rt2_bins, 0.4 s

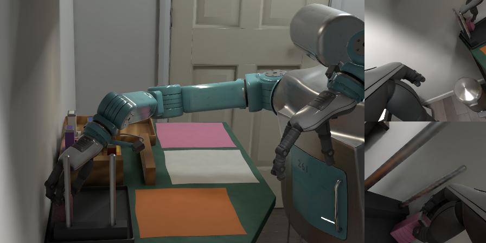R 750 -136 881, 33 -4 -95, 82 50 26, 20, tips 15 29 124, 21 64 125, 4 65 125. L 418 221 1043, 0 0 -100, -100 0 0, 96, tips 15 12 123, 21 -106 124, 4 -106 125. Base. Camera 1034 893 1416, -45 -83 -32, -88 47 4

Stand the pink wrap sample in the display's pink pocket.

0 127 128 135 128 128 128 241 128 128 128 128 127 128 128 127 128 128 128 128 128 128 128 0 128 128 128 128 128 128 128 128 128 128 128 128
